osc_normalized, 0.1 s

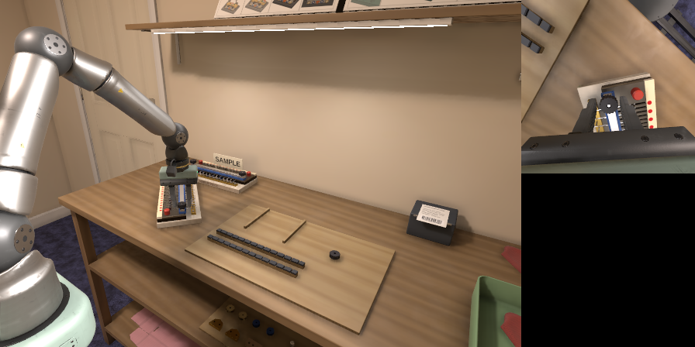R 522 79 873, -1 0 -100, -66 75 0, 35. Base. Camera -74 -625 1343, 77 52 -38, 56 -83 0

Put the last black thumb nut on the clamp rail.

[-0.001, -0.018, 0.056, 0.000, 0.000, 0.000, 0.36, 0.000, 0.000, 0.000]
